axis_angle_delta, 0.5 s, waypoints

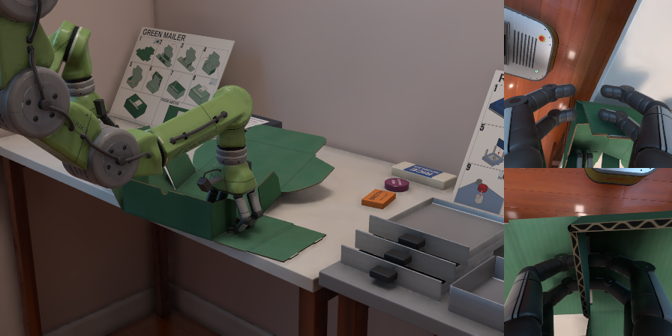R 518 -171 778, 0 0 -100, -10 100 0, 0, tips 18 -8 128, 18 6 128, -18 6 128, -18 -5 128. L 414 145 884, 12 -2 -99, 94 34 11, 30, tips 18 23 130, 18 -23 131, -18 -22 130, -18 22 131. Base. Camera -405 -1137 1373, 67 66 -33, 70 -71 -1

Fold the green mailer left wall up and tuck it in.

right position: -0.2 0.0 -0.8; rotation: -0.08 0.98 0.19 0.4; gripper: 0.1; thumb: 0.0 0.6 -0.3; index: 0.0 -1.0 -0.5; middle: 0.0 -1.1 -0.6; ring: 0.0 1.1 -0.6
left position: 1.6 -4.7 0.9; rotation: 0.18 -0.24 -0.95 21.7; gripper: 3.0; thumb: 0.0 0.0 0.0; index: 0.0 0.0 0.0; middle: 0.0 0.0 0.0; ring: 0.0 -0.1 0.0
base: 0.0 0.0 0.0
